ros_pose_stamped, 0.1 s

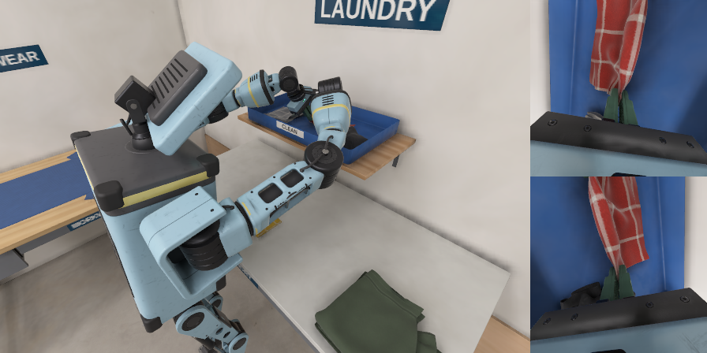R 681 -74 407, 53 13 -84, 84 3 54, 4. L 677 72 404, 53 -10 -84, -85 -2 -53, 5. Base. Camera -105 -626 860, 48 65 -59, 78 -63 -6
right_pose: {position: {x: 0.6809, y: -0.0739, z: 0.4068}, orientation: {x: 0.655, y: 0.699, z: 0.241, w: 0.155}}
right_gripper: {position: 0.0041}
left_pose: {position: {x: 0.6767, y: 0.0717, z: 0.4035}, orientation: {x: -0.676, y: 0.681, z: -0.230, w: 0.160}}
left_gripper: {position: 0.0047}
base: {forward: 0.0000, left: 0.0000, turn_left: 0.000}

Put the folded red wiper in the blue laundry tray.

right_pose: {position: {x: 0.6737, y: -0.0673, z: 0.4040}, orientation: {x: 0.659, y: 0.702, z: 0.228, w: 0.143}}
right_gripper: {position: 0.0022}
left_pose: {position: {x: 0.6701, y: 0.0804, z: 0.4007}, orientation: {x: -0.681, y: 0.684, z: -0.218, w: 0.146}}
left_gripper: {position: 0.0000}
